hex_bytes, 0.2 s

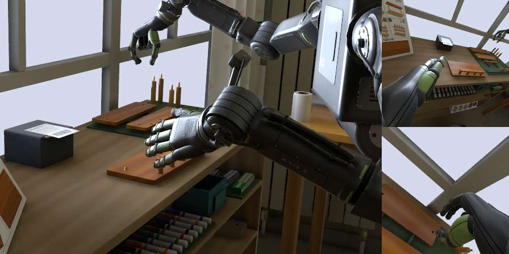R -122 294 1858, 2 100 0, -95 2 30, 29, tips 15 25 124, 23 69 125, 6 69 125, -10 40 66, -21 39 60. L 49 312 1045, 35 57 74, 92 -7 -38, 30, tips 56 -104 75, 26 -144 96, 5 -154 102, -17 -144 97, -39 -121 88. Base. Camera 469, 2 26 97, 100 -6 0

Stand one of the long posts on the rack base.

59A7A28647B581F7DBB32800800800800800800800800800800800800800800800800800800800800800B16800800800800800800800800800800800800800800800800800800
